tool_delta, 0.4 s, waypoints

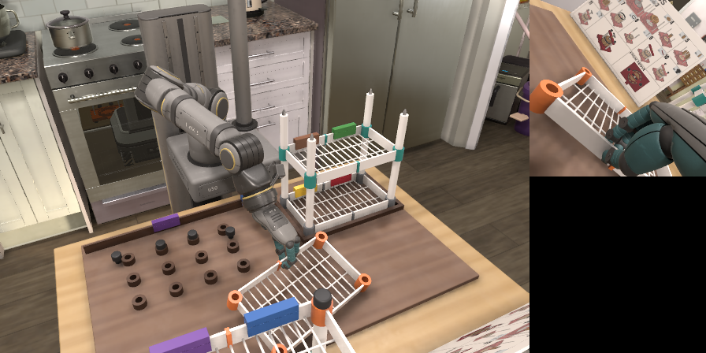R 19 591 570, 0 100 0, 58 0 -81, 0, tips 13 33 104, 23 43 105, 7 44 106. Base. Camera 663, -2 57 82, 100 3 0

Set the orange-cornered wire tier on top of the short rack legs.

R500500453501500500500t504528485i492487493m497485490 B500500500
